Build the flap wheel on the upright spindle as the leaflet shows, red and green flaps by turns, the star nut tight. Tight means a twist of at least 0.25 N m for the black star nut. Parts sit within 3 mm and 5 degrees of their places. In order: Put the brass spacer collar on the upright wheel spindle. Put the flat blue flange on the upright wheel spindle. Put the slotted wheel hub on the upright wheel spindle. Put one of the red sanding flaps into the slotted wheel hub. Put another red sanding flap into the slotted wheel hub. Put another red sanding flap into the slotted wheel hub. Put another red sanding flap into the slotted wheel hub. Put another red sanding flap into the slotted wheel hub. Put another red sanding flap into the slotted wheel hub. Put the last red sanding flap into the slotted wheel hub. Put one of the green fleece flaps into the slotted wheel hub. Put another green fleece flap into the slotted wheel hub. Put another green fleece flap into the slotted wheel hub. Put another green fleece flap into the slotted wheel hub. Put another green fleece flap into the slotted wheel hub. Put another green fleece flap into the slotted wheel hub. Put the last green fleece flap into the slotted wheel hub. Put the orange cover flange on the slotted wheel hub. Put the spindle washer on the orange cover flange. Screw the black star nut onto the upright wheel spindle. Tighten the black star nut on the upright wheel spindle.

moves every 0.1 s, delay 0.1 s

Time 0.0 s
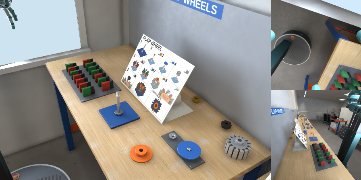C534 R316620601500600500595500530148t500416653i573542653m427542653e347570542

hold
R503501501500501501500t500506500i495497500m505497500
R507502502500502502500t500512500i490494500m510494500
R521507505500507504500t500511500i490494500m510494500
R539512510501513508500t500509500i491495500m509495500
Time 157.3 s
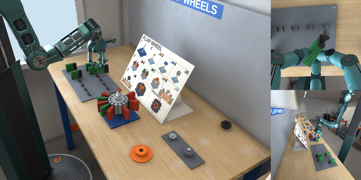C534 R457653534501600504487504401012t500479653i509505651m490506651e401615480

R521501449500536499500i496492497m506492496
R521501449500536499500i496492497m506492496
R521501451500535499500i497492497m505492496
R518500458500530499500i497491496m505491495
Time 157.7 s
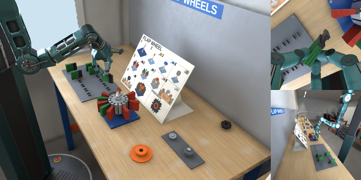C534 R466653513502600504440505420012t500480653i509505651m490506651e395616475

R514500467499523498500i497491496m505491495
R508501480499514499500i497491497m505491496
R504502491499507499500i498491497m505491496
R502502498t500514493i498491497m504491496
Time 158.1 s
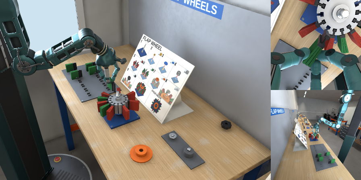C534 R472653499505600503417506445012t500480653i509505651m490506651e393616474

R500502500i497491497m504491496
Ri497492497m504490496
Ri497492497m504490496
Ri497492497m504490496
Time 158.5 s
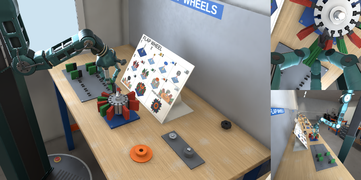C534 R472654498506600503415506447012t500480653i509505651m490506651e392616474

Ri497492497m504490496
R500501500i497492497m504490496
R500502499501501501500i497492497m504490496
R500503498i497492497m504490496
R500503498501501500500i497492497m504490496
R500504499i497492497m503490496
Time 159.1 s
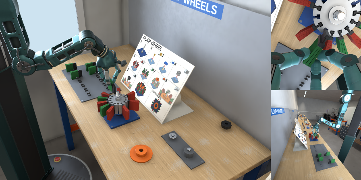C534 R472654498505600503415506448012t500480653i509505651m490506651e392616474

R500504499i497492497m503490496
R500504500i497492497m503490496
R500504500i497492497m503490496
R500504500i497492497m503490496
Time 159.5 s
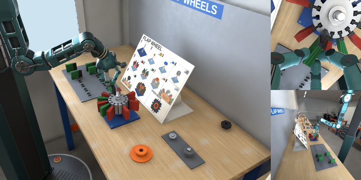C534 R472656498505600504415506448012t500480653i509505651m490506651e392616473

Rt500515493i497492497m503490496
R500501500i497492497m503490496
Ri497492497m503490496
Ri497492497m503490496
Ri497492497m503490496
R500501500i497492497m503490496
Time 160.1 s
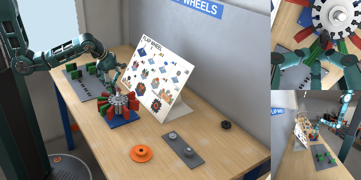C534 R472657498505600504415506448012t500480653i509505651m490506651e391616473

R500503500500499500500i497492497m503490497
R500507500i497492497m503490497
R499511499500498500500i497492497m503490497
R495512496500492500500i497492497m503490496
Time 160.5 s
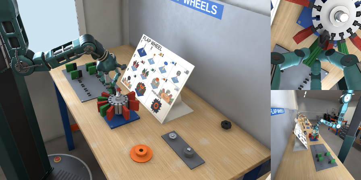C534 R472659498505600504415506447012t500480653i509505651m490506651e391616473

R491512492500484500500i497492497m503490496
R487510487500474500500i497492497m503490496
R485507483500467500500i497492497m503490496
R486503479500464500500i497492497m503490496
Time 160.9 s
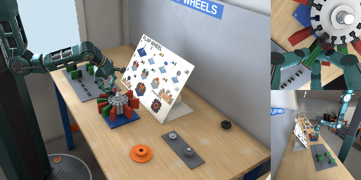C534 R468664494504600505433506426012t500480653i509505651m490506651e389616473

R489501477500463500500i498492497m503490496
R493500477500465500500i498492497m503490496
R496500479500469501500i497492497m503490496
R498501485499478501500i498492497m503490496
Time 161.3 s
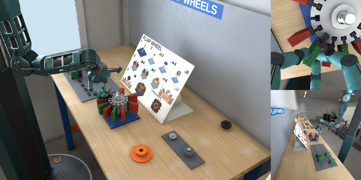C534 R464664485502600507478507403012t500480653i509505651m490506651e393616473

R499502492499488501500i498492497m503490496
R500505498500497501500i498492497m503490496
R500508500500502500500i498492497m503490496
R500507501i498492497m503490496
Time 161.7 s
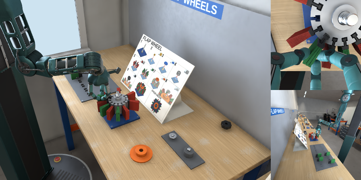C534 R464666482500600507493507400012t500480653i509505651m490506651e398615472

Ri498492497m503490496
Ri498492497m503490496
Ri498492497m503490496
Rt500511495i498495498m503494498
R500500501t500504498i499498499m501497499
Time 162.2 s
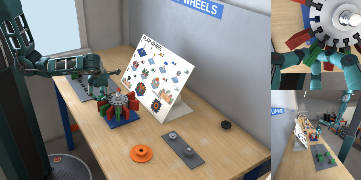C534 R464667482500600506491506401012t500480653i509505651m490506651e397616472

Rt500499500i501500500m499500500
R500500502t500499500i501501500m499501500
R500499502t500499500i502501500m498501500
R500494502t500499499i503502500m497502500
